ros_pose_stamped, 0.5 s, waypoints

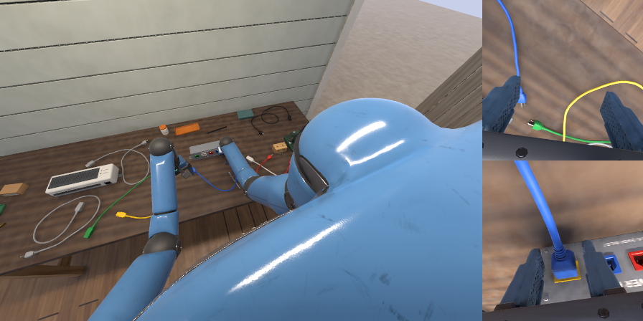R 632 -382 45, 39 -18 -90, 42 91 0, 46. L 528 -64 227, 0 0 -100, 0 100 0, 94. Camera 84 -46 887, 43 -37 -83, -65 -76 0
right_pose: {position: {x: 0.6317, y: -0.3824, z: 0.0448}, orientation: {x: 0.207, y: 0.954, z: -0.048, w: 0.213}}
right_gripper: {position: 0.0456}
left_pose: {position: {x: 0.5281, y: -0.0642, z: 0.2273}, orientation: {x: 0.000, y: -1.000, z: 0.000, w: 0.000}}
left_gripper: {position: 0.0940}

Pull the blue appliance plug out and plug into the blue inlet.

right_pose: {position: {x: 0.6323, y: -0.3825, z: 0.0449}, orientation: {x: 0.207, y: 0.954, z: -0.048, w: 0.213}}
right_gripper: {position: 0.0004}
left_pose: {position: {x: 0.5282, y: -0.0643, z: 0.2272}, orientation: {x: 0.000, y: -1.000, z: 0.000, w: 0.000}}
